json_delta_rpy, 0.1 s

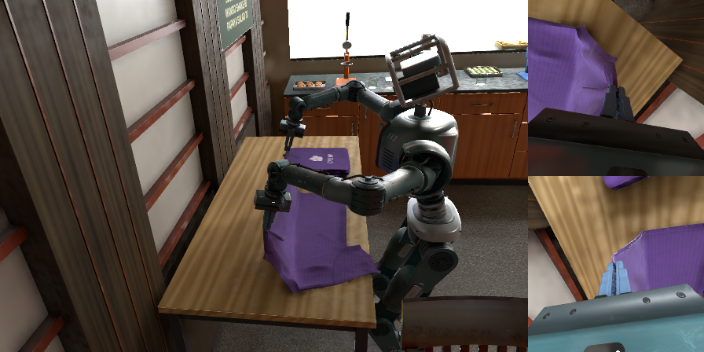R 531 -304 1045, 26 -1 -97, -97 -1 -26, 4. L 529 306 1041, 26 0 -97, 93 26 25, 4. Base. Camera 297 1410 1811, 18 -87 -46, -98 -16 -7

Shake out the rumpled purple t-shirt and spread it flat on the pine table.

{"left": {"grip": 0.00}}
